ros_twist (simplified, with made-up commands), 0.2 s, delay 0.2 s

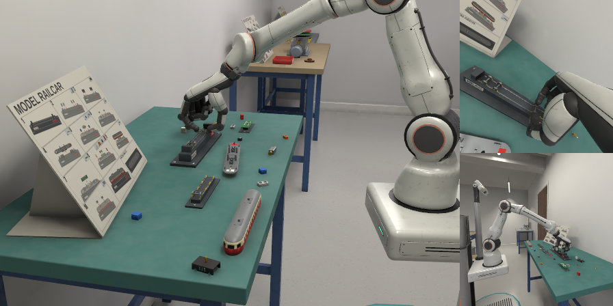R 657 -247 33, 0 -1 -100, 98 -19 0, 12, tips 24 42 155, 26 88 156, 9 62 97, -15 58 86, -30 57 78. Base. Camera 486 1193 485, 6 -94 -34, -100 -6 0

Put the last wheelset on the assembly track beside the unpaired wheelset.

twist: {linear: {x: 0.000, y: 0.000, z: 0.000}, angular: {x: 0.00, y: 0.00, z: 0.00}}
gripper: {position: 0.016}
thumb: {thumb_x: 0.000, thumb_y: 0.000, thumb_z: 0.000}
index: {index_x: 0.000, index_y: 0.000, index_z: 0.000}
middle: {middle_x: -0.005, middle_y: -0.001, middle_z: 0.015}
ring: {ring_x: 0.000, ring_y: -0.001, ring_z: 0.006}
little: {little_x: 0.002, little_y: -0.003, little_z: 0.006}
cmd_vel: {linear: {x: 0.000, y: 0.000}, angular: {z: 0.00}}
